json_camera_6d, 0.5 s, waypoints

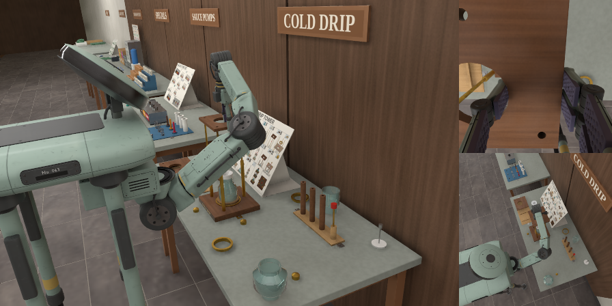R 0 -116 1495, 12 91 40, 39 33 -86, 55. Base. Camera 854, -7 -92 -38
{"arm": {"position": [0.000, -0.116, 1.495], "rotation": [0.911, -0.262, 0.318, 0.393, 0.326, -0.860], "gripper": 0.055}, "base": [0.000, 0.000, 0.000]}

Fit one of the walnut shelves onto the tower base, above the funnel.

{"arm": {"position": [0.008, 0.003, 1.543], "rotation": [0.910, -0.270, 0.315, 0.394, 0.322, -0.861], "gripper": 0.045}, "base": [0.000, 0.000, 0.000]}
